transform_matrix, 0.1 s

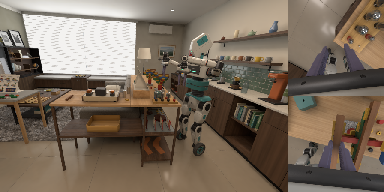R 407 -266 271, 0 -1 -100, -21 -98 0, 19. L 491 200 240, 0 0 -100, 41 -91 0, 46. Base. Camera 1415 1209 517, -42 -85 -31, -90 43 5
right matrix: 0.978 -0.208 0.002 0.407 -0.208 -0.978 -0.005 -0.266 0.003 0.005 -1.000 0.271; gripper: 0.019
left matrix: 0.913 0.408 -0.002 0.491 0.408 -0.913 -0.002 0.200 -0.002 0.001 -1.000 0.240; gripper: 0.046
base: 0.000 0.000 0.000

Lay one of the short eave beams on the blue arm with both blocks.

right matrix: 0.978 -0.208 0.003 0.406 -0.208 -0.978 -0.005 -0.267 0.004 0.005 -1.000 0.267; gripper: 0.008
